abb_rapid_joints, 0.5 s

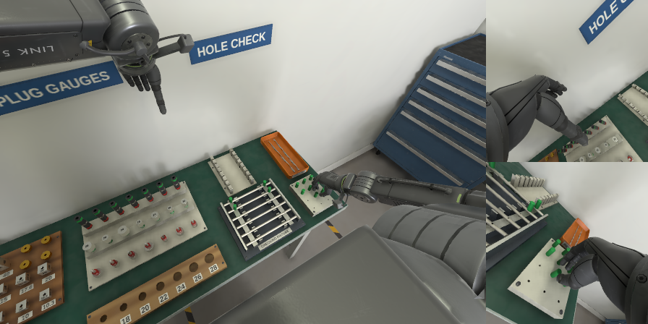R joints -46 67 3 100 33 -12 34, 336 -466 887, 7 1 -100, 100 2 7, 15, tips 12 25 104, 20 53 106, 5 53 105, -8 34 55, -18 33 50. L joints 120 6 -110 85 -95 69 -99, 562 -65 1278, 0 0 -100, -100 0 0, 81, tips 13 10 103, 18 -89 104, 3 -90 105, -11 -90 102, -24 -88 86. Torso joints 893. Base. Head -29 52. Camera 119 -39 1557, 54 -30 -79, -48 -88 0
T_ROB_R: MoveAbsJ [-45.8,67.1,3.3,100.0,33.0,-12.3,34.0], vmax, fine, tool0;
T_ROB_R: g_MoveTo 14.9;
T_ROB_R: Set_thumb [12.3,25.4,104.5];
T_ROB_R: Set_index [19.7,53.3,105.8];
T_ROB_R: Set_middle [5.1,52.6,105.5];
T_ROB_R: Set_ring [-8.0,33.9,55.4];
T_ROB_R: Set_little [-18.2,33.3,49.6];
T_ROB_L: MoveAbsJ [120.2,5.6,-110.1,84.5,-95.2,68.8,-98.9], vmax, fine, tool0;
T_ROB_L: g_MoveTo 80.6;
T_ROB_L: Set_thumb [12.7,10.3,103.3];
T_ROB_L: Set_index [17.7,-89.0,104.2];
T_ROB_L: Set_middle [3.3,-89.5,105.2];
T_ROB_L: Set_ring [-10.5,-90.1,102.1];
T_ROB_L: Set_little [-23.7,-87.9,85.7];
Set_torso [893.2];
Set_base [0.0,0.0,0.0];
Set_head [-28.6,51.6];

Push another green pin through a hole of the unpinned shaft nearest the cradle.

T_ROB_R: MoveAbsJ [-41.0,65.7,-1.8,96.9,32.6,-11.1,32.9], vmax, fine, tool0;
T_ROB_R: g_MoveTo 14.8;
T_ROB_R: Set_thumb [12.4,25.8,104.5];
T_ROB_R: Set_middle [5.1,52.7,105.4];
T_ROB_R: Set_ring [-8.1,34.3,55.4];
T_ROB_R: Set_little [-18.0,33.3,49.2];
Set_base [-0.1,-0.1,0.0];
